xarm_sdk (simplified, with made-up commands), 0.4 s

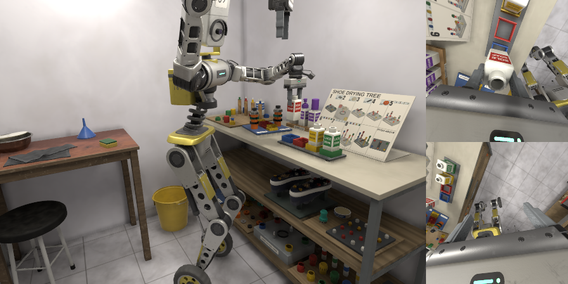R 407 -225 1295, 0 0 -100, 0 -100 0, 110. L 409 246 1000, -1 1 -100, -61 -79 0, 52. Base. Camera 542 -1181 1231, -36 88 -30, 93 37 -4
right.set_servo_cartesian([407.1, -224.9, 1295.0, 180.0, -0.1, 0.0])
right.set_gripper_position(850)
left.set_servo_cartesian([409.5, 245.9, 1000.1, -180.0, 0.6, -37.6])
left.set_gripper_position(399)
base.move(0.0, 0.0, 0.0)

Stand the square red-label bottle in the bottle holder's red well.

right.set_servo_cartesian([407.1, -224.9, 1294.8, 180.0, 0.0, 0.0])
left.set_servo_cartesian([459.4, 194.1, 944.8, -179.9, 0.1, -40.5])
left.set_gripper_position(368)
